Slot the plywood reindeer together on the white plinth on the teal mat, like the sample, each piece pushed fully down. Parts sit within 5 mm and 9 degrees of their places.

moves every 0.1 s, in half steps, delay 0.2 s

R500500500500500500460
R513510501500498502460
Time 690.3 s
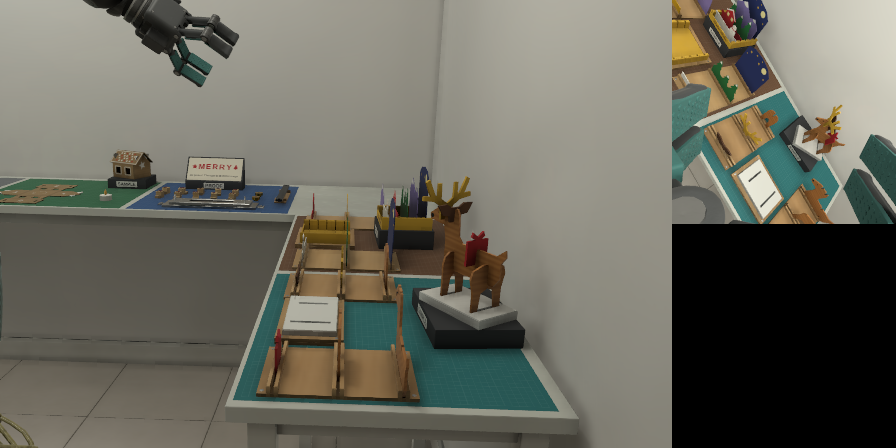C515 R445499525579555528555458428112e417437394

R531524502501494504460
R558544502502488508460
R576560503500484512477
R589572504501480516500
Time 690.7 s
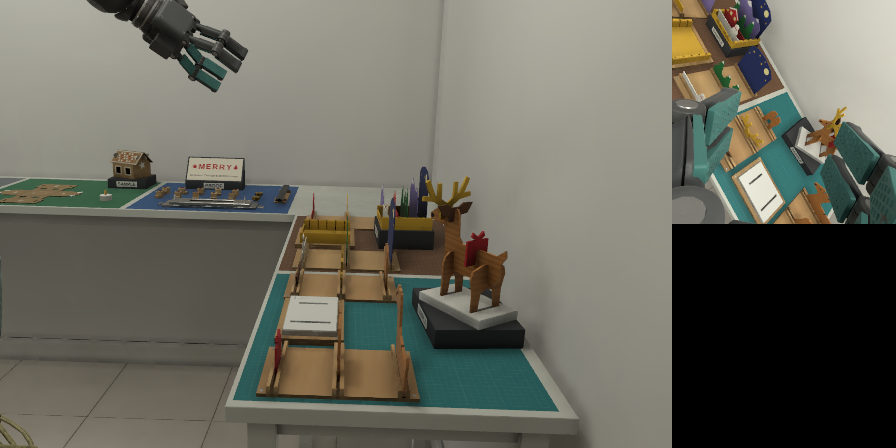C515 R449503525577556530558459430067e420439393

R591574506500476518500
R591574506500472518500
R591574504500472518500
R589576504498472521500
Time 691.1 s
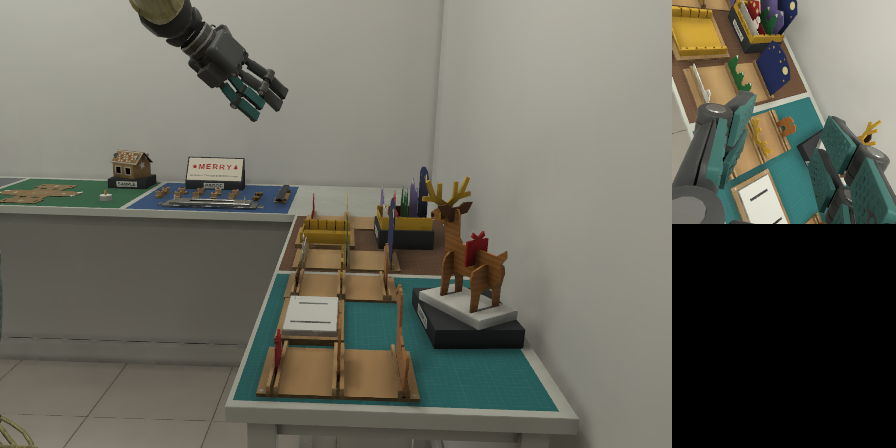C515 R468518527564565541573467440056e436454386

R591576504496470521500
R591574504494470522500
R589574504494470520500
R587576504493472518500e553620507
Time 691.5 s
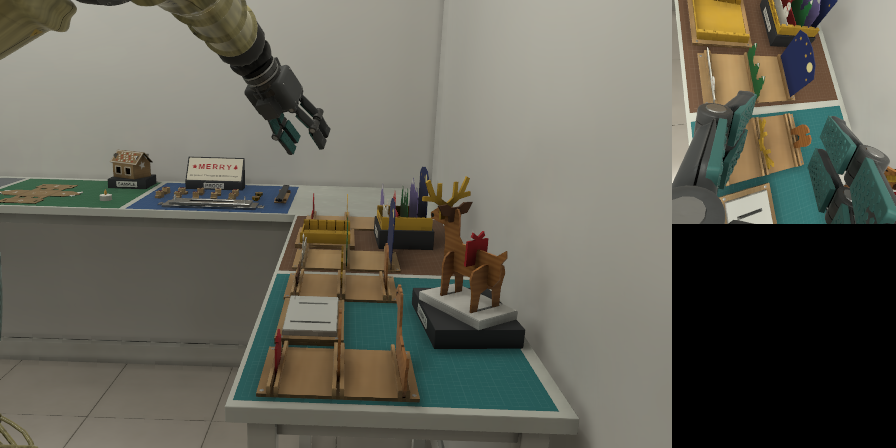C515 R487534528543575551588478458056e450474380

R587578504491472518500
R587578504489472517500
R585578505491474514500
R580578504490478512500
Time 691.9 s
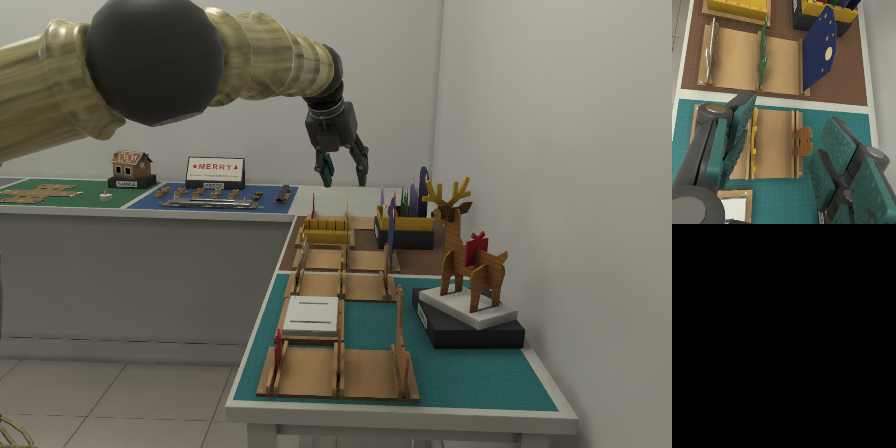C515 R508552529517584552598491482056e463505384

R576576503492480510500
R560564502493486507500
R539550502495490503500
R518530500496494501500
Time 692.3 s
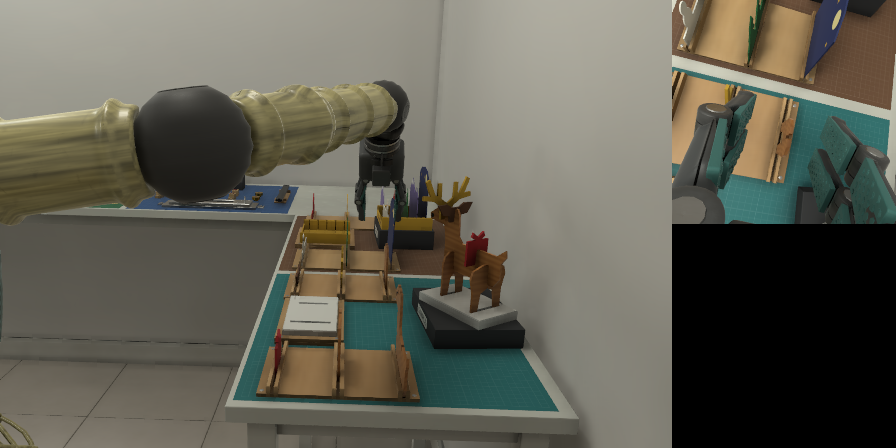C515 R524568530502587548600500497056e466522396

R506512501
hold
hold
hold
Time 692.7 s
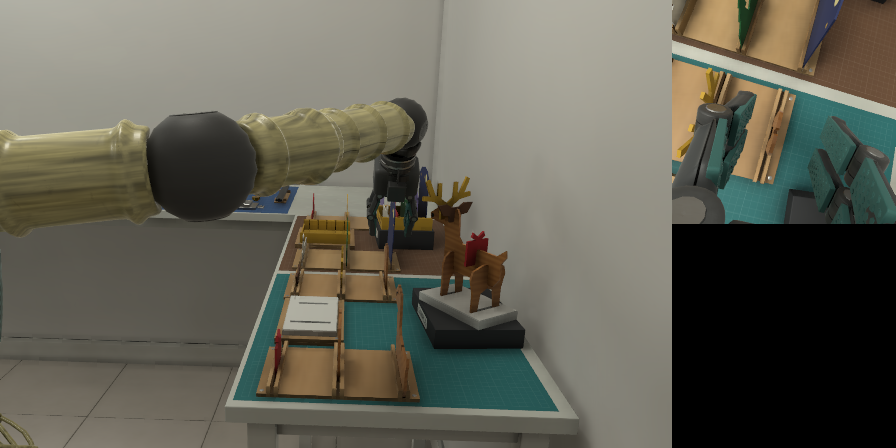C515 R527572530500588547600501500056e466525399

hold
R498510500500500498481
R496526503
R495542503
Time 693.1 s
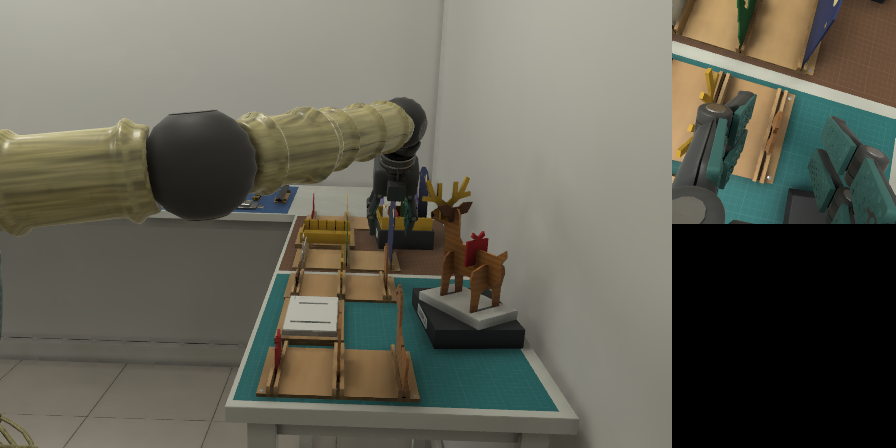C515 R527572530500588547600500499056e466525399

R496552503498500500500
R496552501
R496544503
R498532500
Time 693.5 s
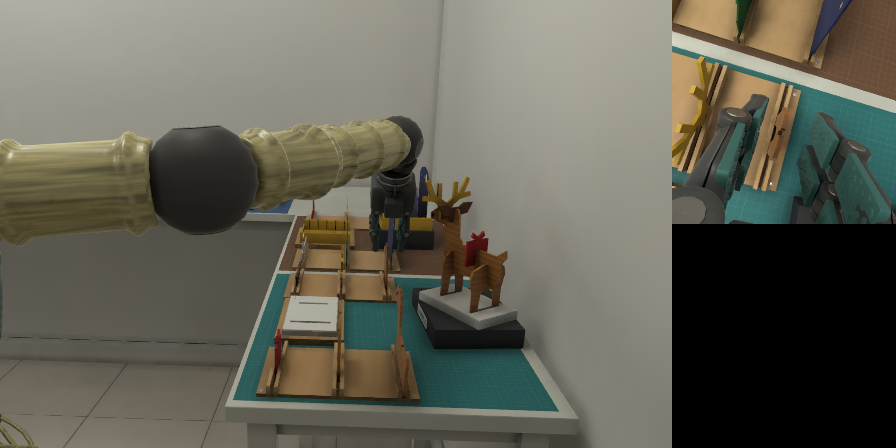C515 R526582530500589546600500500037e466529399

R500522500
R500512500
hold
hold
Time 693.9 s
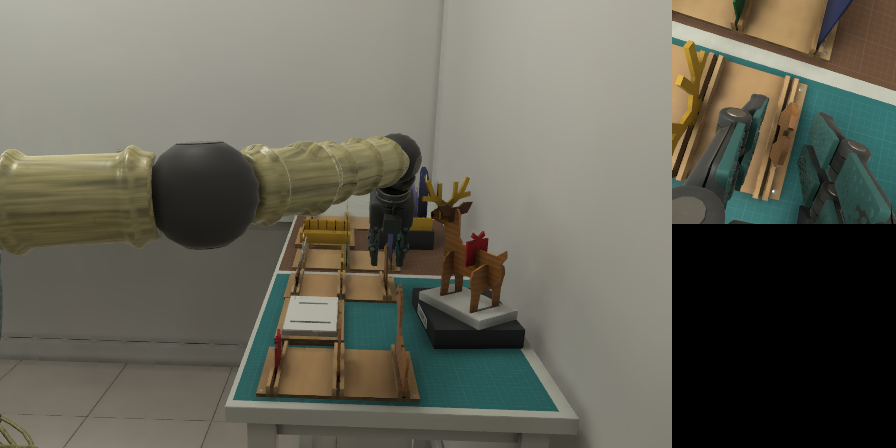C515 R526588531500589546600500499037e467533399

hold
R500500500500500500463
hold
hold
hold
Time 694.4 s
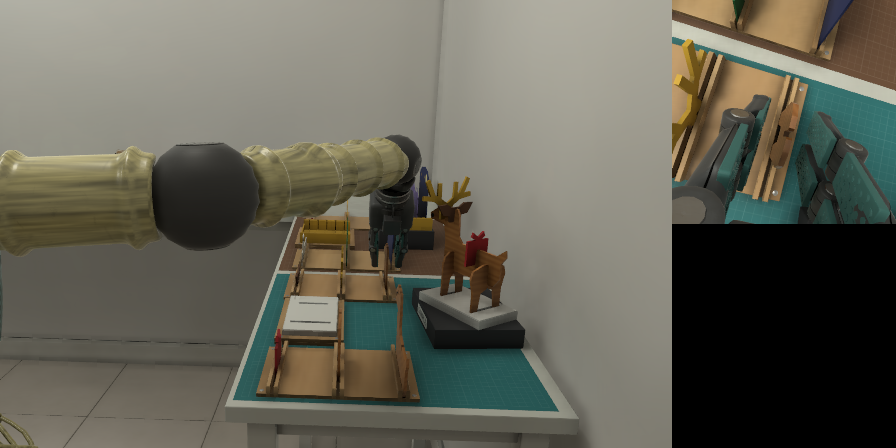C515 R526588531500589546600500499026e467533399

hold
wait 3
R500472498500502500500
R497446496500506500500
R483434485500524500500
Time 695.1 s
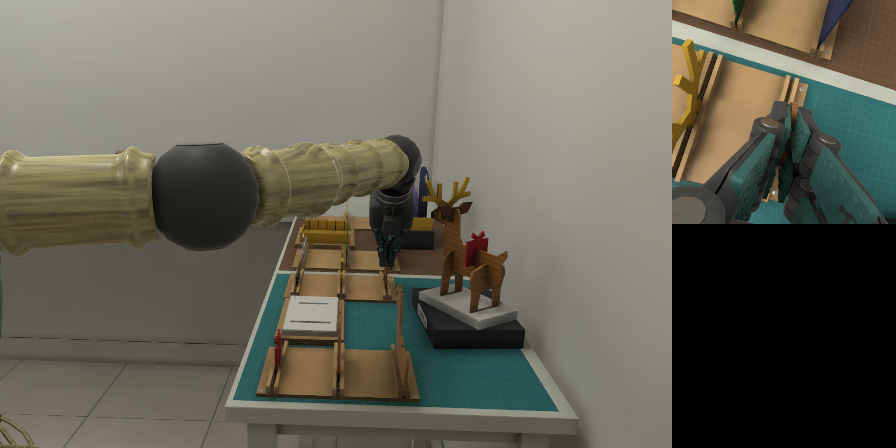C515 R526588531500589546600500499004e467533399

R466444474500542500500
R458458464500554500500
R453474461500556500500
R451488461500558502500
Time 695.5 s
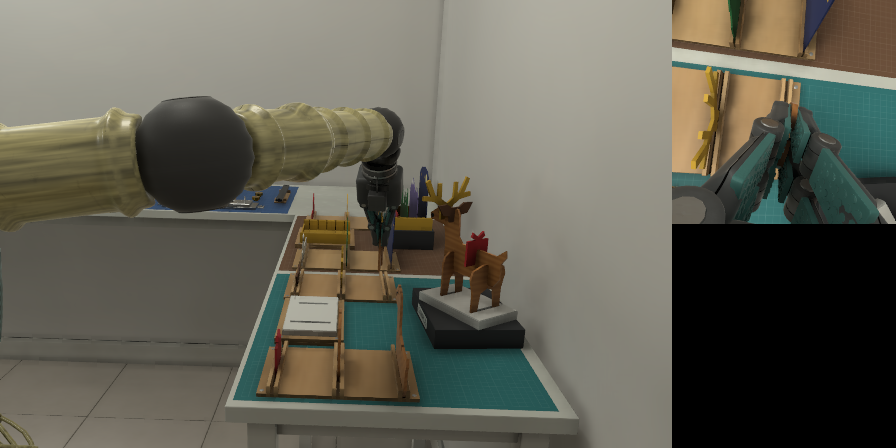C515 R521576526511589545597499477004e466522392

R451494461498558502500
R453498461498558502500
R453500463498560502500
R453504463500560502500
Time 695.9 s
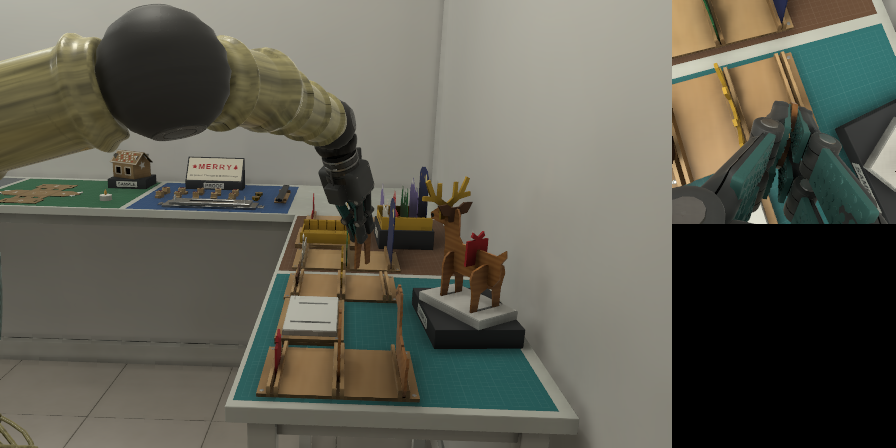C515 R510573517531588535575499434004e461498383

R453506461500560500500
R451508461498560500500
R451512459498558502500
R451518461498554502500
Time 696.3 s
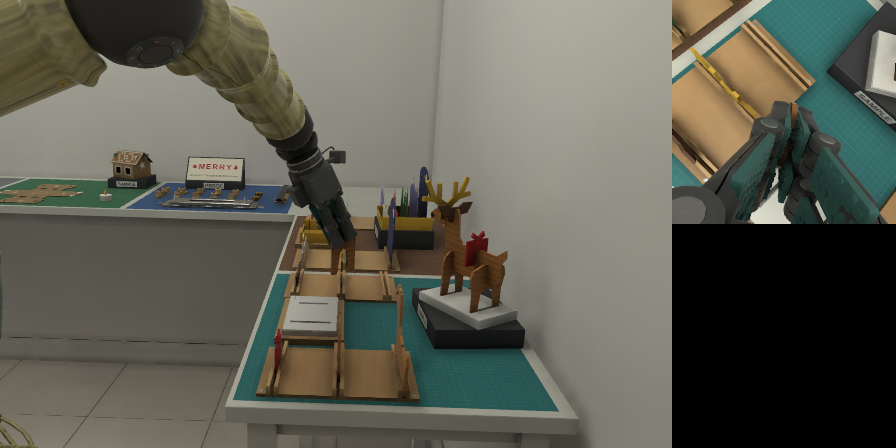C515 R501574509542588521545499411004e457487384

R453524463498550500500
R463526471498540500500
R476524483500526502500
R488516492500514502500
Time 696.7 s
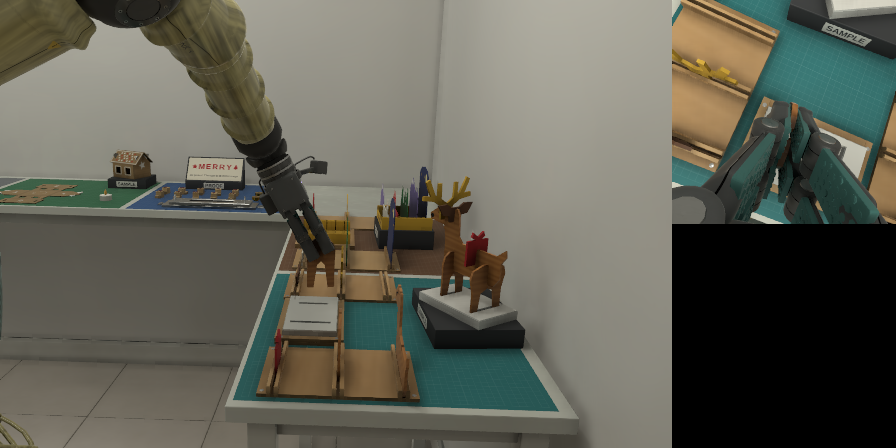C515 R491579500547588503508499400004e452478389

hold
hold
hold
R500502500
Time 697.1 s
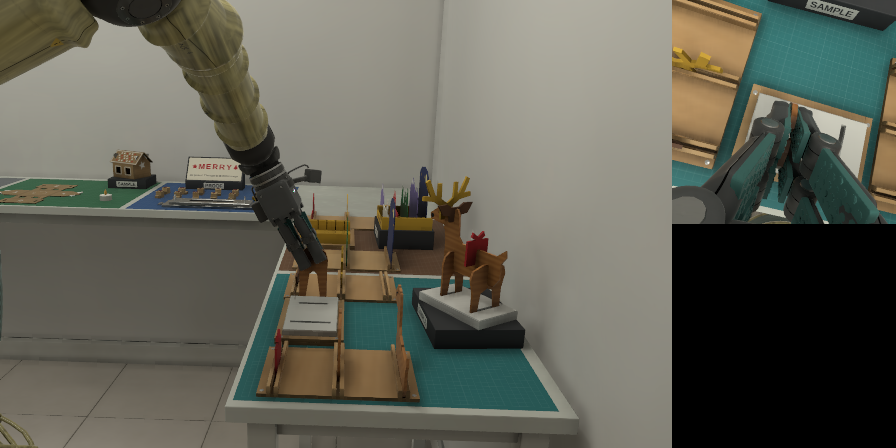C515 R489581499547588499499499400004e452478391

R500506500
R500508500498500500500
R502510498
R502510500
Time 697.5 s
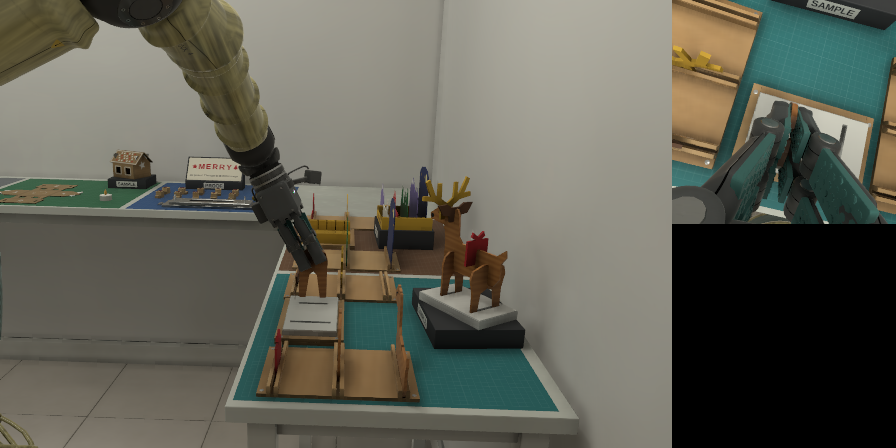C515 R489582499547589499499499400004e452478392

R500512500
R498512500
R498512500
R500510500500502500500
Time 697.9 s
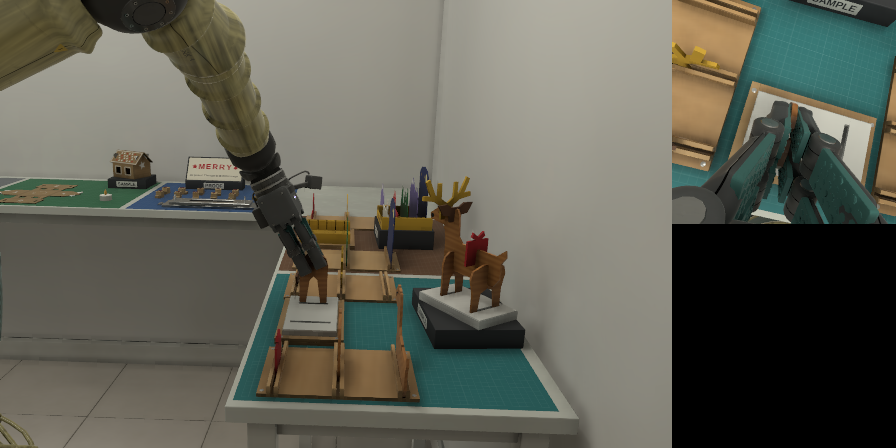C515 R489585498546589498499498400004e453479392

R500512500
R500512500
R500510500
hold
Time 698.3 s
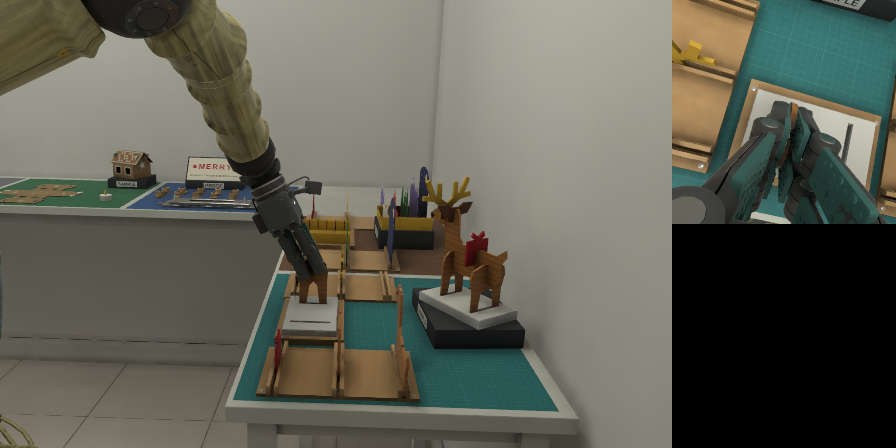C515 R489587499546589498499498400004e453480393

hold
R500500500500500500532
hold
hold
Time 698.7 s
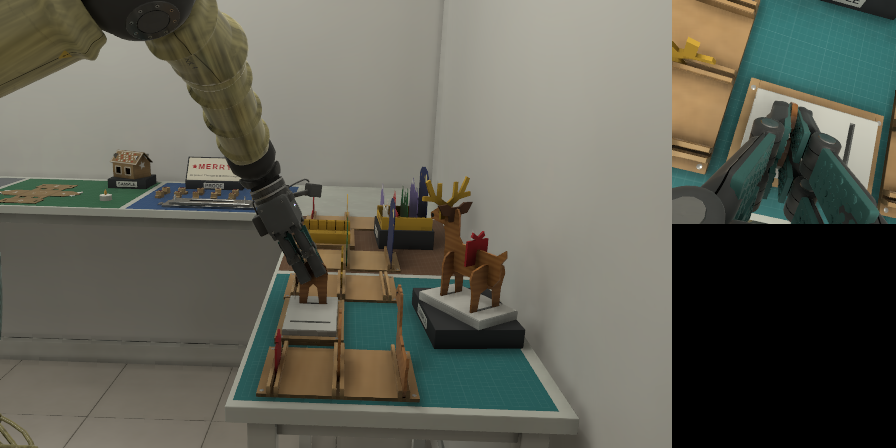C515 R489588498546589498499499400004e453481394

hold
hold
hold
hold
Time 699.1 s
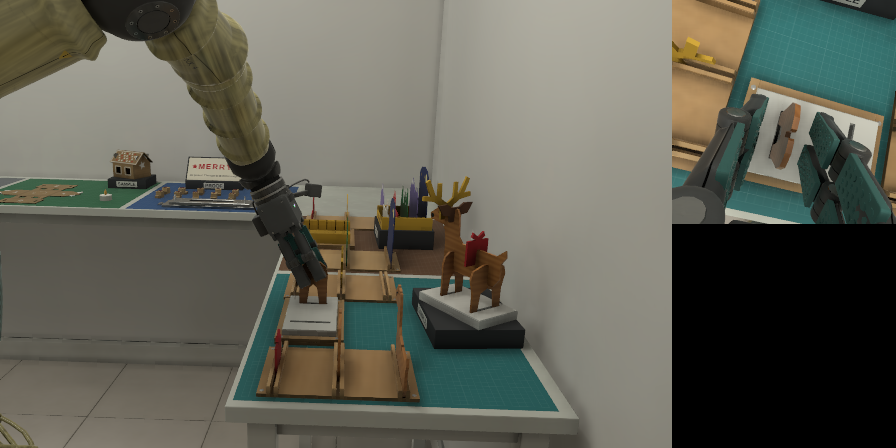C515 R489588498546589498499499400038e453481393

hold
hold
R500474500
R500446498500496500500
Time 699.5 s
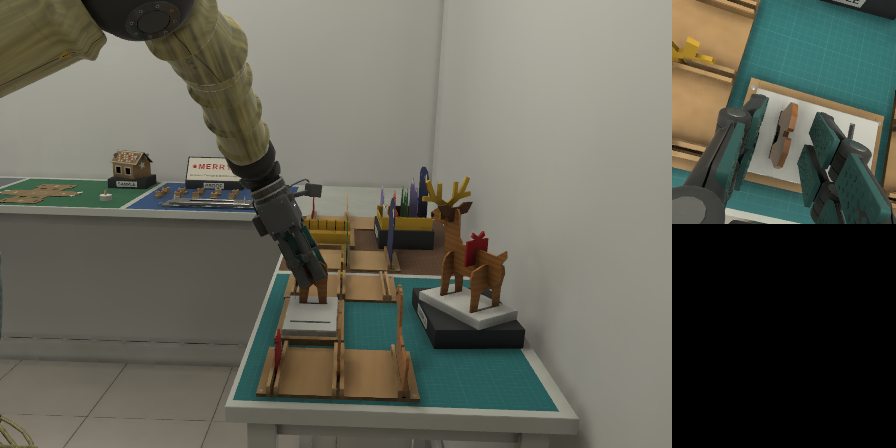C515 R489588498546589498499499400038e453481393

R502422489500482498500
R505414476501468496500
R511424457501456496500
R516442441501450496500
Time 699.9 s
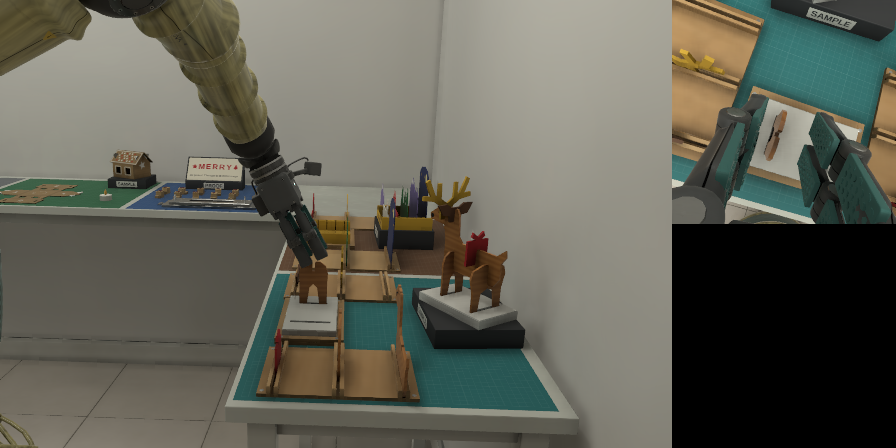C515 R490573496548588504511499401038e450474384

R518462431501448496500
R518476429503446495500
R518486429503446495500
R518494429504446497500
